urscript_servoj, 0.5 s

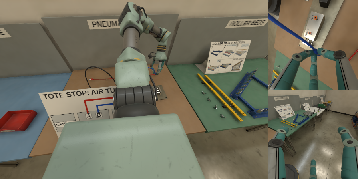R joints 101 114 -55 137 -78 62 -77, 318 -361 447, 83 43 -35, 28 -87 -40, 142, tips 0 -82 147, 71 41 147, -71 41 147. L joints 3 110 -39 80 -69 95 81, 249 601 151, -11 -42 -90, -80 57 -17, 5, tips 0 22 145, 4 -1 146, -6 -1 147. Torso joints 398. Base. Head 85 49. Camera 29 78 580, 6 65 -76, 100 -9 0
servoj([1.7550, 1.9834, -0.9536, 2.3856, -1.3649, 1.0803, -1.3406]) # right
rq_move(0) # right
set_thumb([0.000, -0.082, 0.147]) # right
set_index([0.071, 0.041, 0.147]) # right
set_middle([-0.071, 0.041, 0.147]) # right
servoj([0.0557, 1.9283, -0.6806, 1.3904, -1.2033, 1.6585, 1.4163]) # left
rq_move(246) # left
set_thumb([0.000, 0.022, 0.145]) # left
set_index([0.004, -0.001, 0.146]) # left
set_middle([-0.006, -0.001, 0.147]) # left
set_torso([0.398])
set_base([0.000, 0.000, 0.0000])
set_head([1.4835, 0.8563])

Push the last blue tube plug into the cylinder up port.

servoj([1.7543, 1.9825, -0.9527, 2.3858, -1.3660, 1.0803, -1.3394]) # right
servoj([-0.0651, 1.8679, -0.8538, 1.2958, -1.1103, 2.1094, 1.2005]) # left
rq_move(218) # left
set_thumb([0.000, 0.003, 0.136]) # left
set_index([-0.022, 0.013, 0.125]) # left
set_middle([0.023, 0.013, 0.124]) # left
